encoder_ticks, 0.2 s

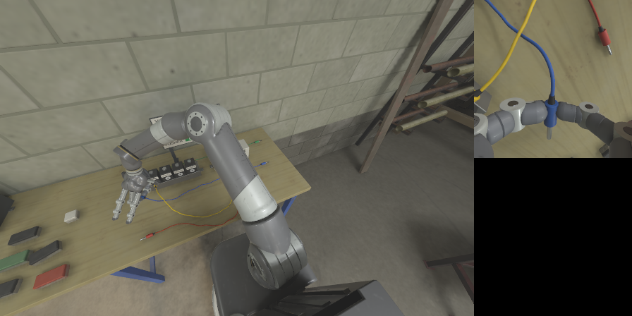R joints -10 51 42 86 -36 59 -113, 513 442 119, -15 23 -96, -84 48 25, 8, tips 0 -19 156, 30 126 156, 0 13 159, -30 126 155. Torso joints 827. Base. Camera 13 130 833, 62 -23 -75, -34 -94 0
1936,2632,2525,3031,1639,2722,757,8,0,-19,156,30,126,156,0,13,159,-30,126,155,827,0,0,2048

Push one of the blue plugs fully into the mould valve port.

1984,2612,2534,3072,1691,2678,822,0,0,-5,149,30,126,156,0,-12,143,-30,126,155,827,0,0,2048
